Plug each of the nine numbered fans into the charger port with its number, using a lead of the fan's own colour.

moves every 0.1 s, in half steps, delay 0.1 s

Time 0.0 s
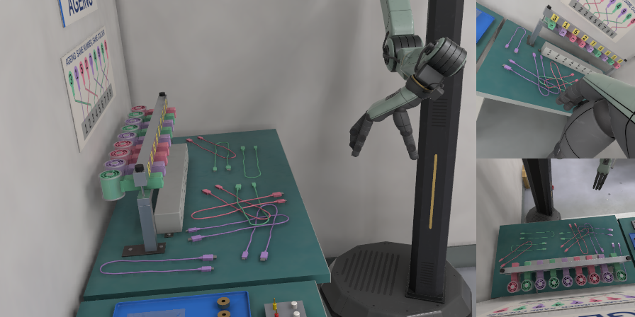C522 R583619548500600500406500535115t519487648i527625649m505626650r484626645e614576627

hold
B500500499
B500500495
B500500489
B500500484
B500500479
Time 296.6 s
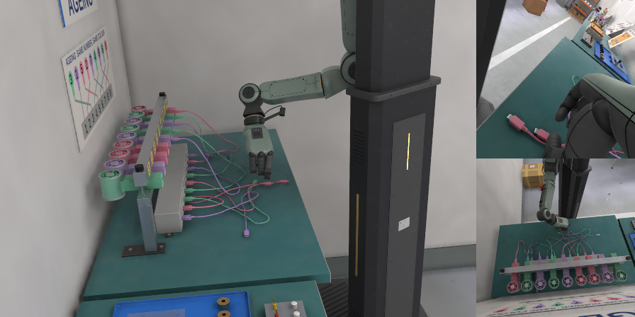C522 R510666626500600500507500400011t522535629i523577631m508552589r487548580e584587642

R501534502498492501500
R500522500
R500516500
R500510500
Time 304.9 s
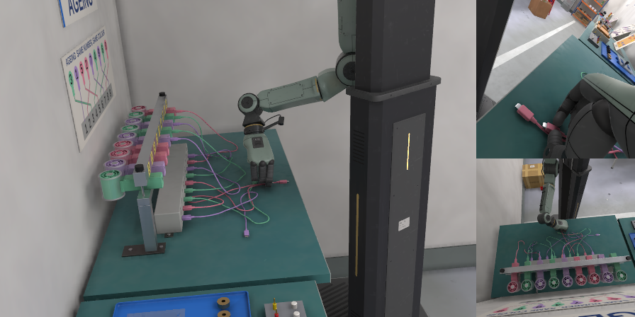C522 R510674626500600499512499401001t522540629i525567631m508553580r487549571e580587642

R502484499m500500497r500501497
R500482500
R500484500
R500488500m500501499r500502499
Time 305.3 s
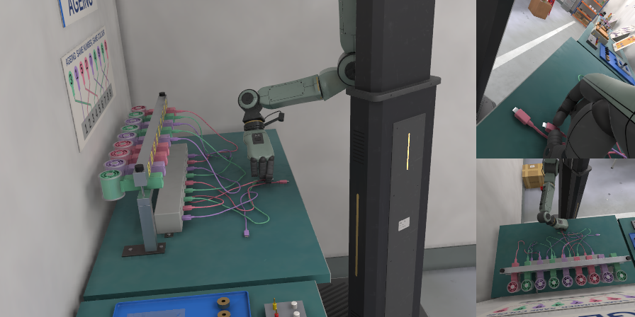C522 R510670626500600499512500401001t522540629i525567631m508553577r487550568e582587642

R500494500
hold
hold
R498494486500510500500
R498490470500522500500
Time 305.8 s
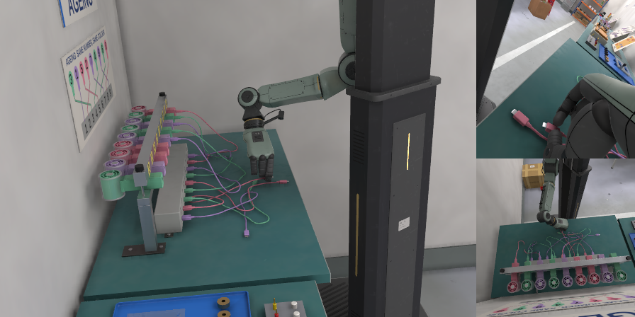C522 R510669626500600499512499401002t522540629i525567631m508554576r487552567e582587642

R502496458500530500500
R502506454500532500500
R500516465500522500500
R499524483499510503500
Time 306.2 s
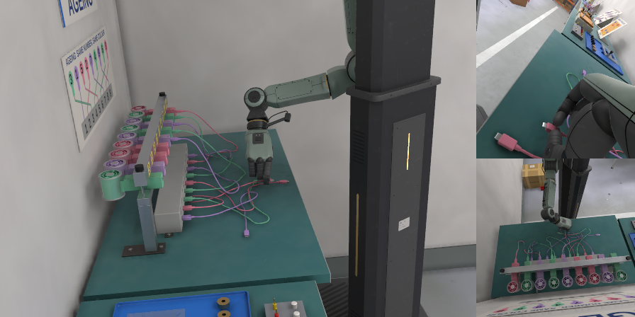C522 R510669618501600500492500400002t522540629i525567631m508554576r487552567e589586642

R500524494499504503500
R499518498
R500510500
R500506500
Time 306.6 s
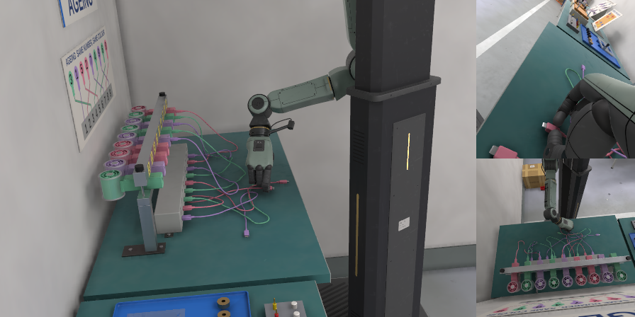C522 R510673615500600500487500401002t522540629i525567631m508554576r487552567e589586643

hold
hold
hold
Rt501504499i501497499
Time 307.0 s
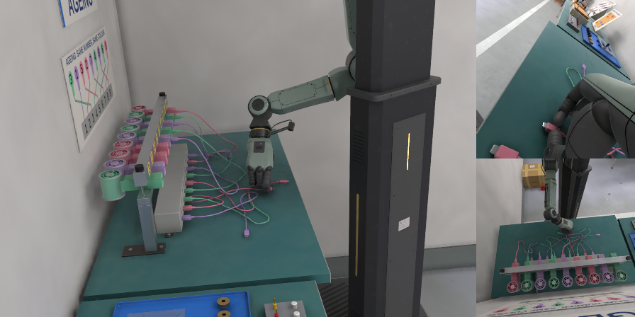C522 R510674615500600500487500401002t522540629i525567631m508554576r487552567e589586643

Rt499500500i500499500
Rt500499500i500501500
hold
Rt501498500i500502500
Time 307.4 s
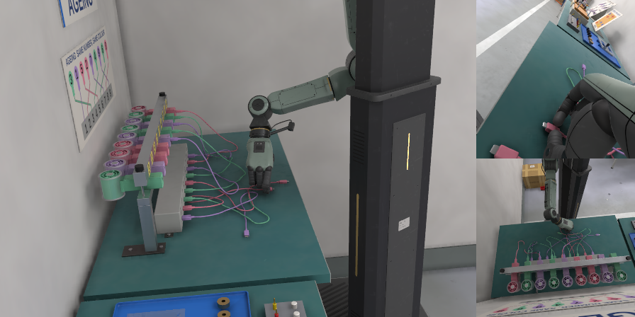C522 R510674615500600500487500401003t522539629i525568631m508554576r487552567e589586643

Rt500498500
Rt500495500i499505500m500500501r500500501
Rt500495500i499508500m500499506r500498505
Rt500497500m500498509r500498506
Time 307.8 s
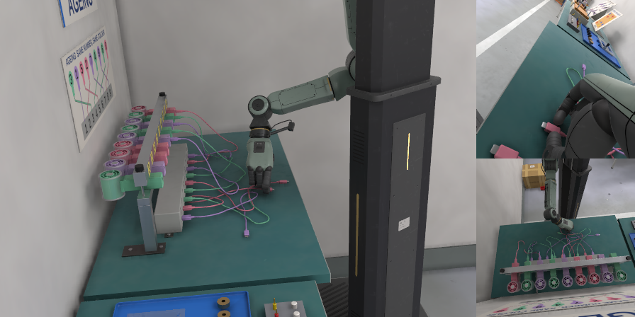C522 R510674615500600500487500401008t522536629i524571631m508554576r487552568e589586643

Rt500500499m500498509r500499506
Rt500501500m500500507r500499506
Rm500500505r500499506
R500496500r500498505
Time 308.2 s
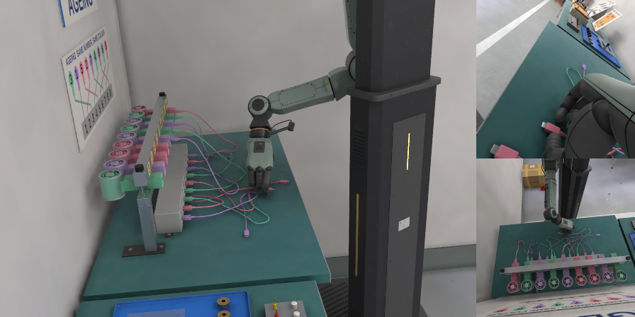C522 R510674615500600500487500401011t522535629i524577631m508552587r487550576e589586643

R502488499m500500502
R502478499
R500470500
R500474500
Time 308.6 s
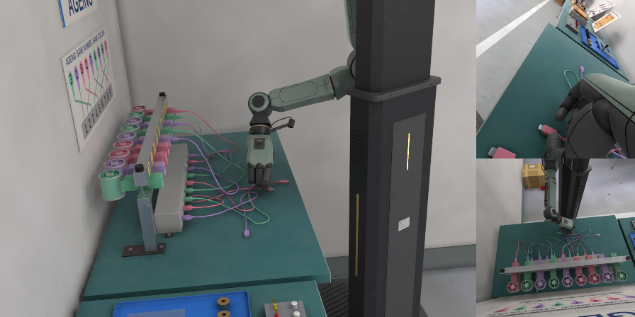C522 R510671615499600500487500401011t522535629i524577631m508552589r487548579e590586643

hold
hold
hold
hold
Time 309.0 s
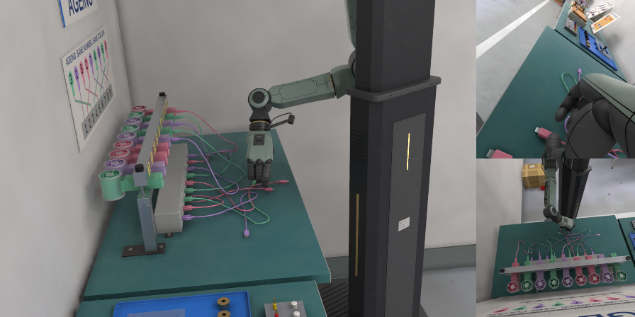C522 R510668615499600500487500401011t522535629i524577631m508552590r487548579e591586643

R500482500t500504500i500496500
R498468501498500496500t500501499i500499499
R492468501499496487500t500503499i500497499m500500498r500500499
R484478503497492477500t500501500i500498500m500501500r500500501
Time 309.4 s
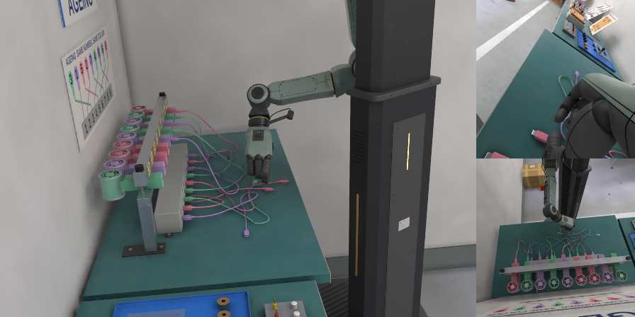C522 R510664615502600499488500401008t522537629i524575630m508552590r487548579e591586643

R479490502497492471500t500499500i500499500r500500501
R479498502498492470500t500501499i500497499m500500499r500500499
R484512503499492477500t500501500i500499500m500500501r500501500
R490526502499494483500t501500500i500499500
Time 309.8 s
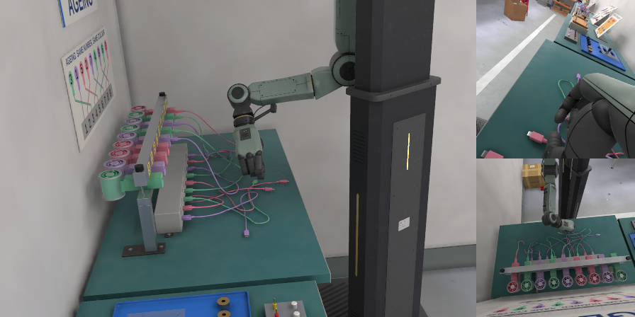C522 R506662616521598499494500400006t522537628i524573630m508553588r487548579e577587643

R496532500t500502499i500497499m500500499r500500499
R498526501t500502500i500500501m500500501r500499500
R500516500500500500500t500501500i500499500m499500500
Rt500503500i500498499m500500498r500500498
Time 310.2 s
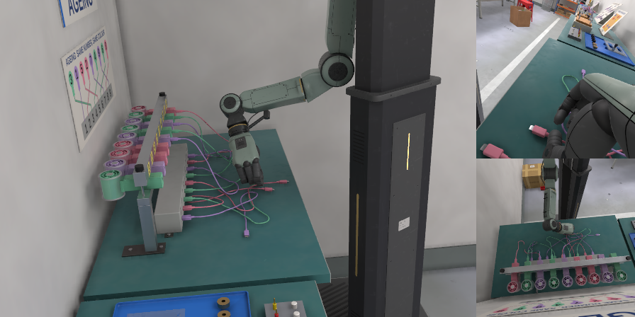C522 R506668616527596499496500400004t522539628i524572630m508552589r487548579e568587644

R500500500t500500501i500501500m500500501r500500501
Rm500500501r500500501
R501502502
R503514501500502500500
R503524501501504502500
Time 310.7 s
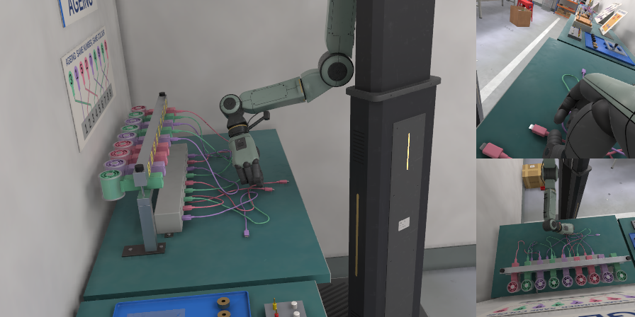C522 R506668616527596499496500400004t522540629i524573631m508552590r487548580e568587644

R503524501501504502500
R503520501
R500514500
R500510500
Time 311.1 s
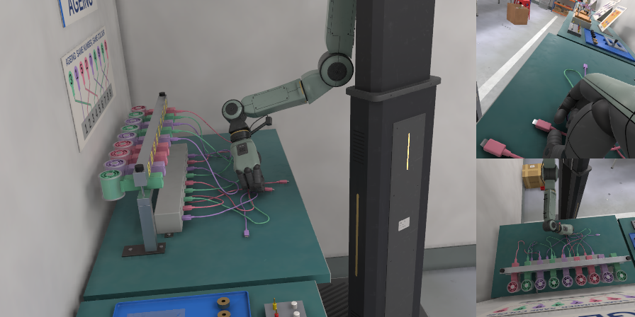C522 R506673616527596499494500400004t522540629i524573631m508552590r487548580e568587644

R500506500
hold
hold
hold
Rt500504500i500497500
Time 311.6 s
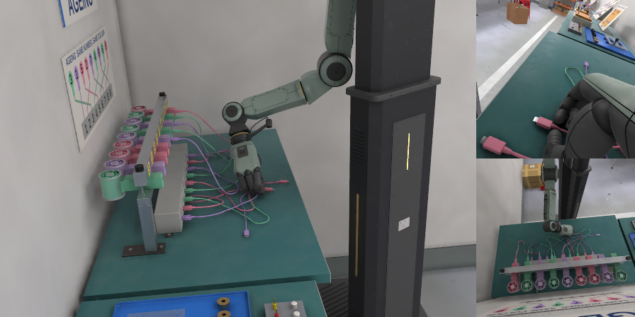C522 R506675616526596499494500400004t522540629i524573631m508552590r487548580e567587644

Rt500505500i500495500
Rt500505500
Rt500504500i501495500
Rt500503500i501495500
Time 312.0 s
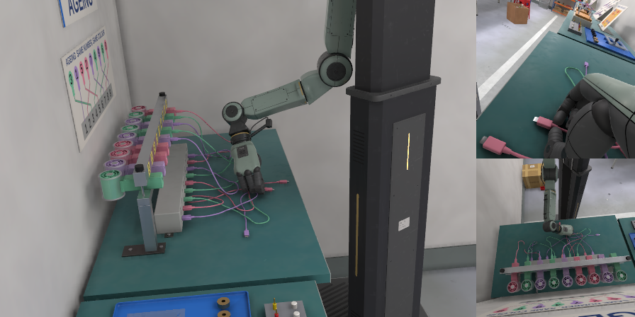C522 R506675616526596499494500400000t522544629i524569631m508552590r487548580e567587644

Rt500499500i500499500
Rt500503498i500496498m500500499r500500499
Rt501506496i501493496m500500496r500500496
Rt501507497
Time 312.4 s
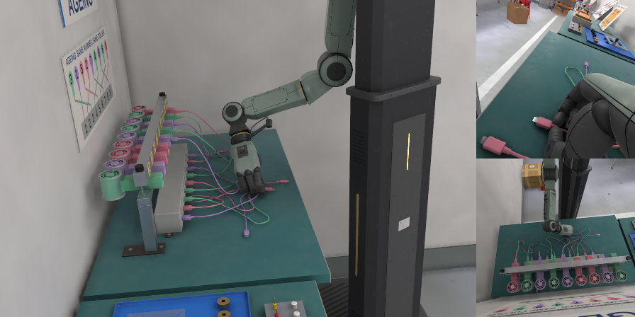C522 R506675616526596499494500400000t522545629i525566631m508552589r487548579e567587644

Rt501504498i501496498m500500496r500500496
R500496500m500500496r500500496
R500490500m500500496
R500484500m500500496r500500497
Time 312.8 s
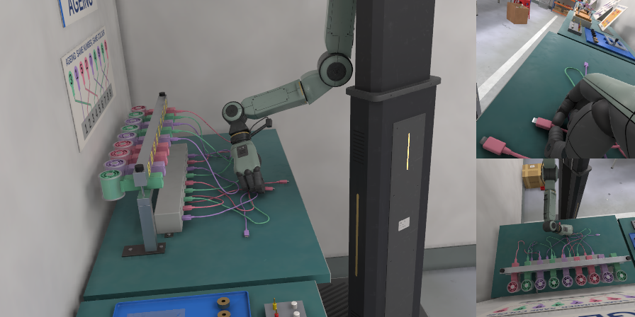C522 R506674616526596499494500400000t522546628i525565630m508553584r487548574e567587644

R500482500m500500496r500501497
R500482500
R500480500m500501497r500501498
R500484500
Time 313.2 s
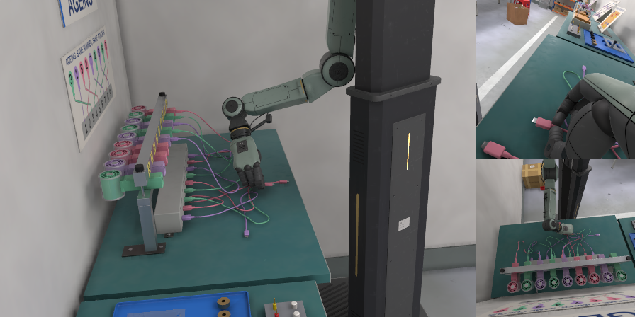C522 R506670616526597499494500400000t522546628i525565630m508553579r487549571e569587644

Rr500502499
hold
hold
R495482498499508498500
R488462498499516498500
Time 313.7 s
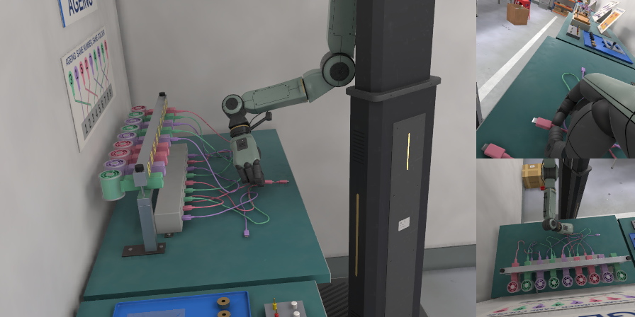C522 R506669616526596499494500400000t522546628i525565630m508554578r487551569e569587644

R477454497499528498500
R466454491500540496500r500500499
R450450489500548496500t500505498i500495498m500500499
R437446485500554496500t501506497i501495497
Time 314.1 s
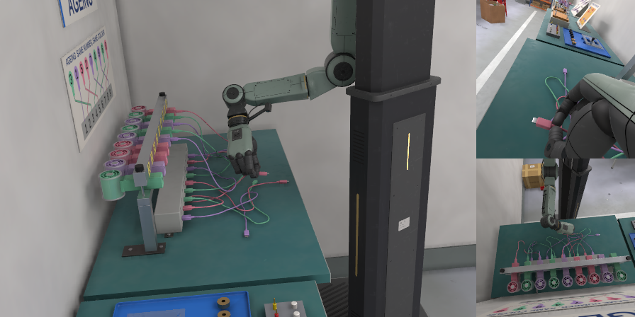C522 R501660615527596493473501404000t522546628i525565630m508554578r487551569e573588644

R432444483498560494500t501507497i501494497r500501499
R430444484496564495500t501508496i501493496m500500499
R433448485496564495500
R437452485497562497500
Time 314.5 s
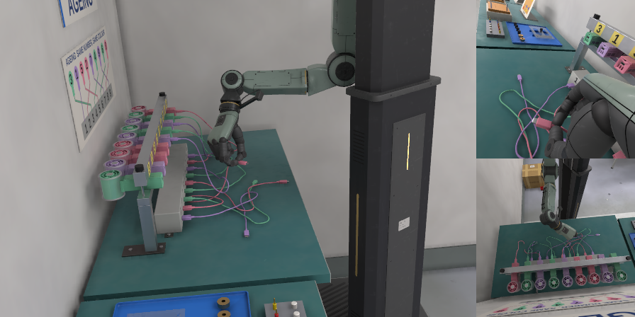C522 R487647611526595480434502425000t522546628i525565630m508554577r487552568e574588644

R442456485497562497500
R445458488497562497500
R450464491497558497500
R457468490496556500500
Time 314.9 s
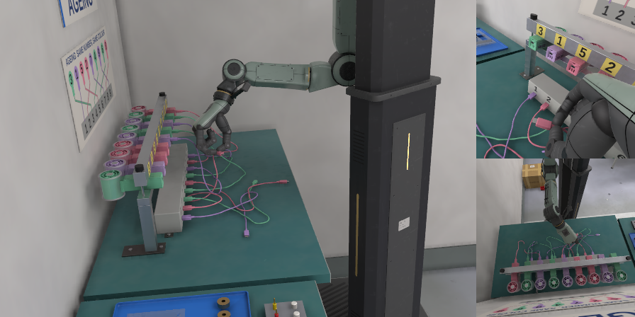C522 R473637607517593467407504463000t522546628i525565630m508554576r487552568e576588644

R462474492496554500500
R469478494496552500500
R472480495496552502500
R476484495498550501500
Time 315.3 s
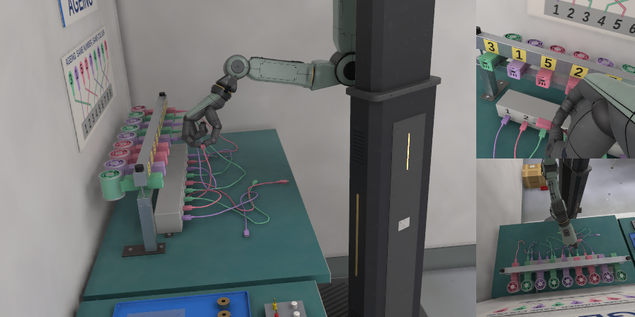C522 R464631605503591460400505503000t522546628i525565630m508554576r487552568e577587644

R478486494496550500500
R481488497496552500500
R487492499496550502500
R488494498496550502500
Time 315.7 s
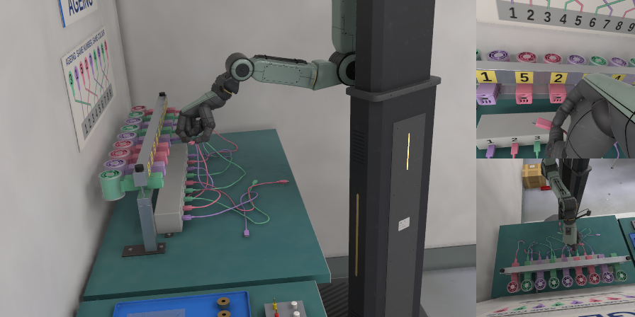C522 R458628604487590459409506541000t522546628i525565630m508554576r487552568e577587644

R493498499496552502500
R496502502496554502500
R499506503496556502500
R503510503496560502500
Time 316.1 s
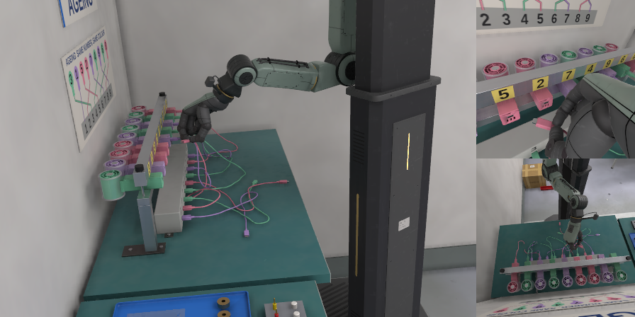C522 R456627604470589464431506572000t522546628i525565630m508554576r487552568e573588643

R509514505497560503500
R512520508497560503500
R512522508497556503500
R511524506499550503500
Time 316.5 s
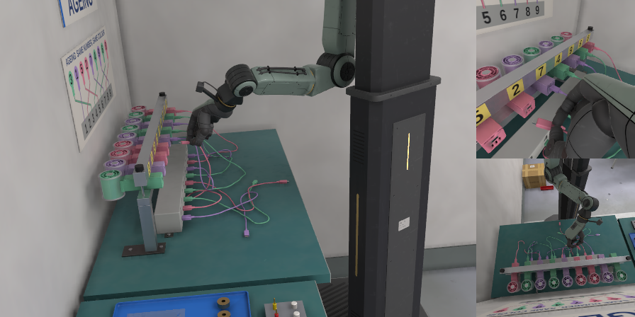C522 R457630606454586479470507595000t522546628i525565630m508554576r487552568e567587639

R503524507498540501500
R490522507500530500500
R477516503499518498500t501507497
R470510500499508498500i501494497
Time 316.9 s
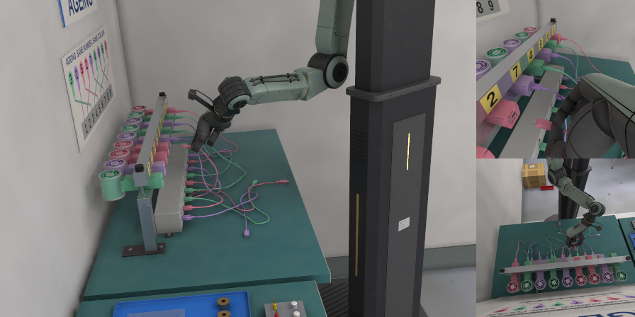C522 R457634608448585494500508600000t522546628i525565630m508554576r487552568e559586633

R476504499t501505498
Rt501504499i501496498
Rt501503499i501497498
Rm500500501r500499500
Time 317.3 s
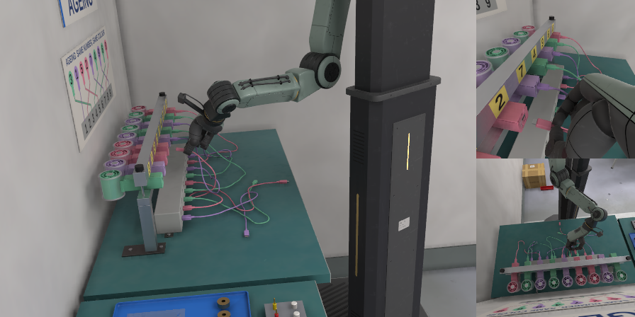C522 R452636608448585495504508600000t522546628i525565631m508554576r487552568e555585630

Rr500499501
R497496499505502491500
R493490499511504480500
R488484498514506472500t501504498i501496498
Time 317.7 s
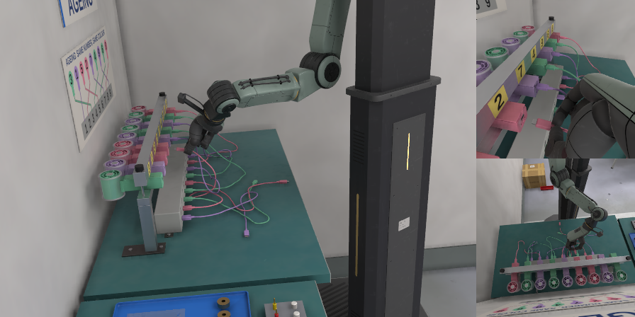C522 R452635608450587497505506600000t522546628i525566631m508554577r487551568e553584629

R488484498515508470500i500496498
R490488498511506480500t501505498i501495498
R493494499505502491500t500503499i500496498r500500499
R494498500
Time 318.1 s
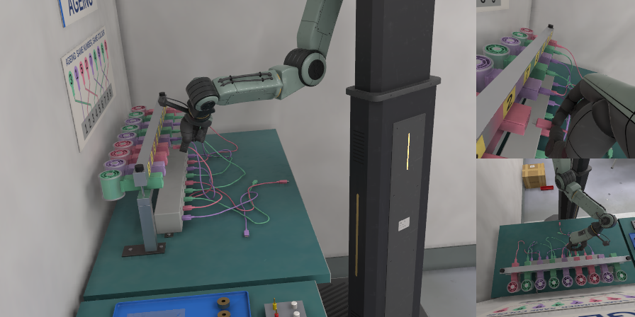C522 R450633608467594508509495599000t522546628i525565631m508554577r487551569e542580622

R491498499r499500500
R491500499r500500501
R488500498
R488500498503500501500
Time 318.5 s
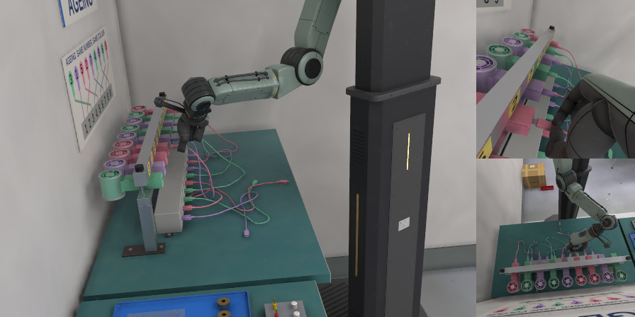C522 R449633608468594508509494599000t522546629i525565631m508554577r486551568e540579620

R485498495507500501500t502504498i501496498
R482498494512500502500t502505498i501495498r500500499
R477498492513500501500i501494497m500500499
R479498491512498502500t502506497i501493496
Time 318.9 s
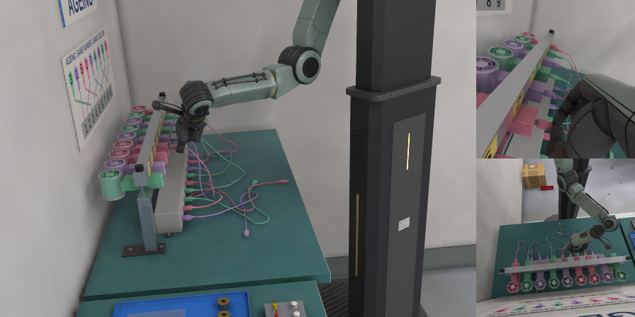C522 R448633608468594513510489599000t521547628i525566631m508554577r487551569e537577618

R484496494507498501500t502507497i502492496r500501499
R490498498499500503500i502491495
R496498502490500502500
R502498504487498499500t502507496i502490495
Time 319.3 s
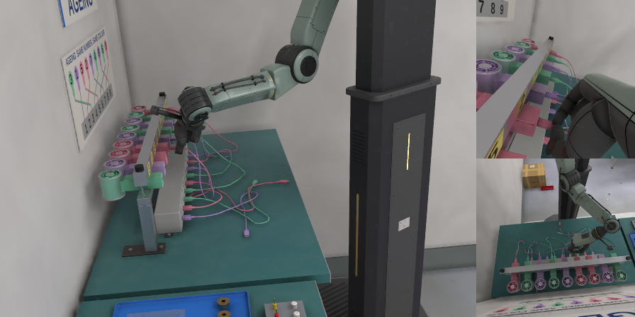C522 R447633608467593518510484598000t522548628i525566631m508554576r487552567e536576617

R502498504488498498500
hold
hold
hold
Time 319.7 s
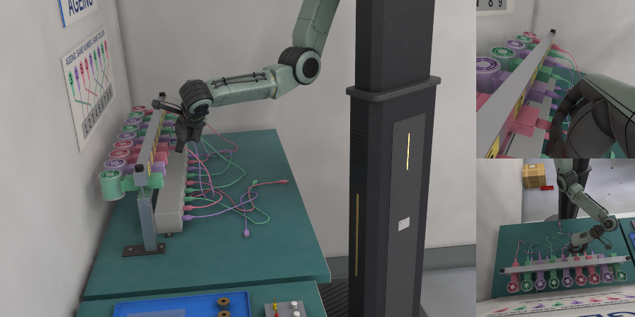C522 R448633608468594511509492599000t522547629i526565631m508554576r487552567e538578619

R500500500t501506496i501494496m500500501r500499501
Rt500500498i499501498m500499507r500498506
Rt500494500i499507500m500501509r500495509
Rt500493500i499508500m500499511r500497509
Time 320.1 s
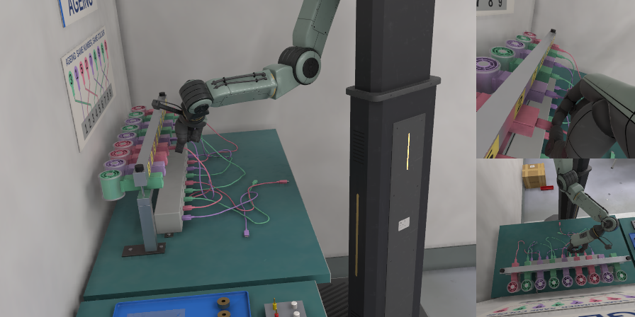C522 R447633608468594511509492599000t522546628i526565630m508553580r487550571e538578619

Rt500493501i498508501m500500508r500499507
Rt500495501i499503500
Rt500498500
Rt500501500
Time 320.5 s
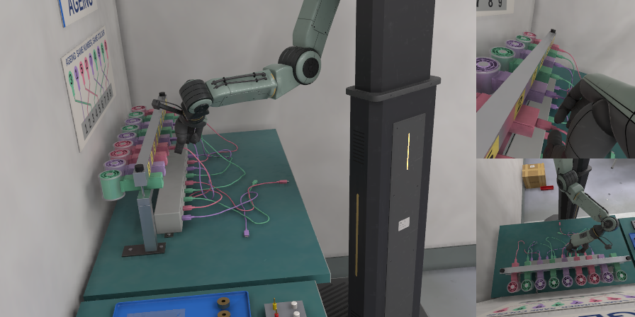C522 R447633608468594511509492599005t522539629i524573631m508553589r487548579e538578619

R503494501t500501500
R507484501
R514476503498496501500
R522470501498490501500
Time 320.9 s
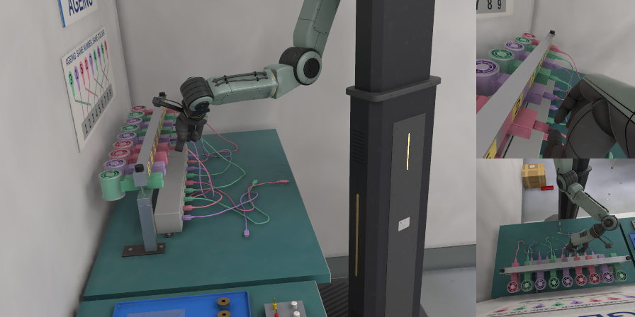C522 R448630608467594511509492599004t522540629i524573631m508553590r487548580e539578620

R525470503499478498500
R523474503499466498500
R521480504500454500500
R522484506500446500500
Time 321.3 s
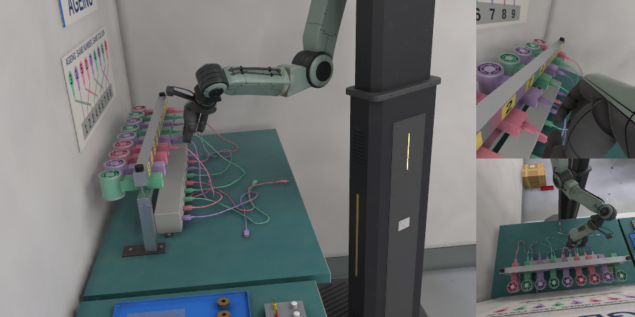C522 R453624608467594503488493599004t522540629i524573631m508553590r487548580e548583625

R523490508500440500500
R525496507499438498500
R527500508499436498500
R530502509498436501500
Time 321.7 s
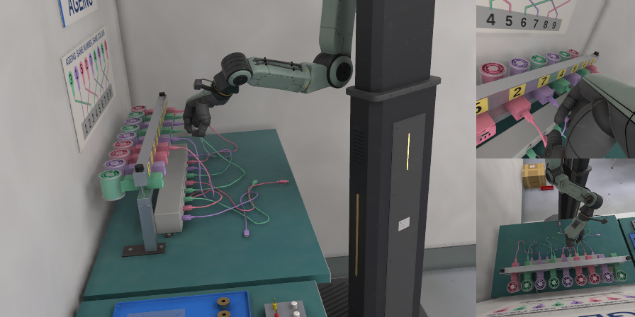C522 R459622609471595488445494584004t522540629i524573631m508553590r487548580e564587637

R533508510498438501500
R533512510499440498500
R531514511499444498500
R530514509498450501500
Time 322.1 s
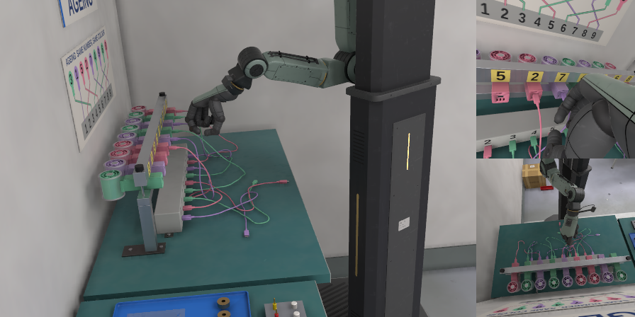C522 R466624611481595476413495550004t522540629i524573631m508553590r487548580e581587647

R530516509498454501500
R531518511499456498500
R531518511499456498500
R530520509500456500500
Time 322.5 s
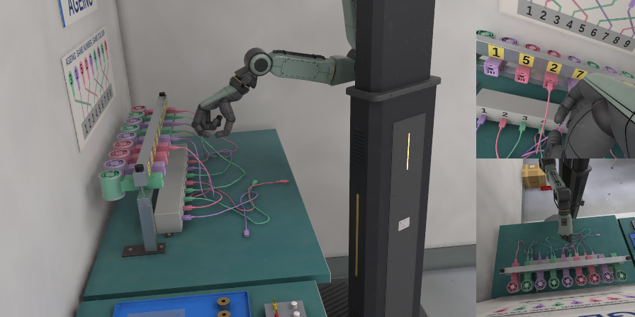C522 R473627613491595471401496517004t522540629i524573631m508553590r487548580e591586648

R533522510500456500500
R535522511502456499500
R535524511501456497500
R538528512501454497500
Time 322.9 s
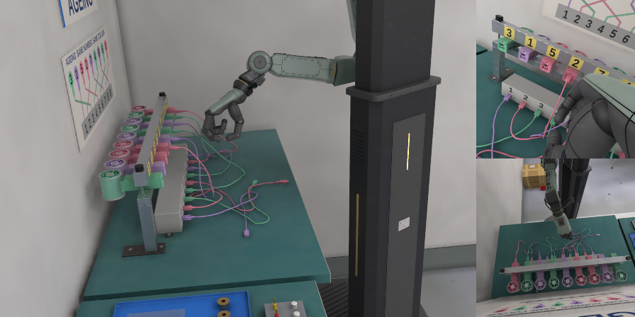C522 R481632615501596471402496483004t522540629i524573631m508553590r487548580e595585645

R540530513500450500500
R545534514502446499500
R550540516502442499500
R555544518501440497500
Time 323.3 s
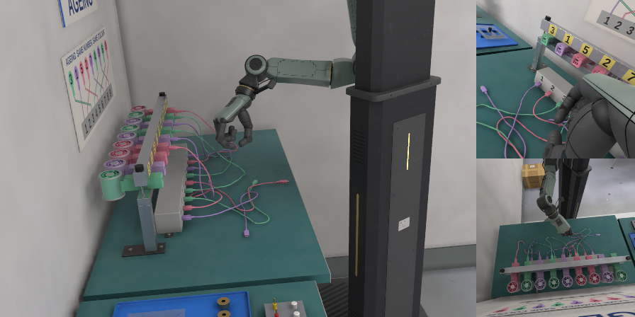C522 R491639618512596474415496447004t522540629i524573631m508553590r487548580e593586641

R559548521503438497500
R559552521504436498500
R561554520504434498500
R558556519504436498500
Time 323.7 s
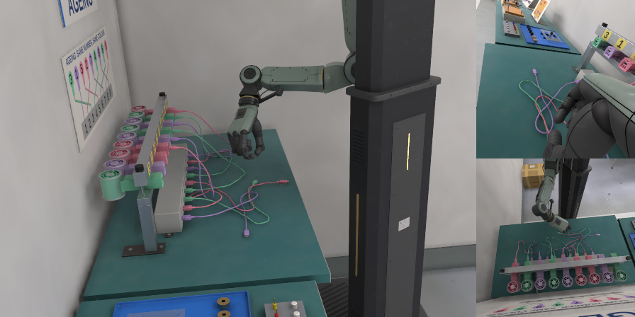C522 R504650623522596484449497414004t522540629i524573631m508553590r487548580e587587641

R555556518504440498500
R548552517504446498500
R538546512504452498500
R524542510504462498500
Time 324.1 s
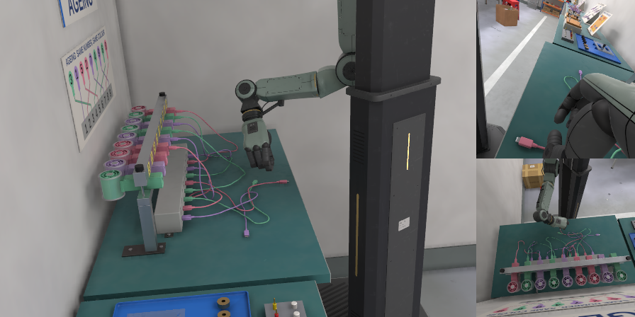C522 R515662627526597496489498401004t522540629i524573631m508553590r487548580e581587642

R513538505502476499500
R505528502502488499500
hold
R500502500
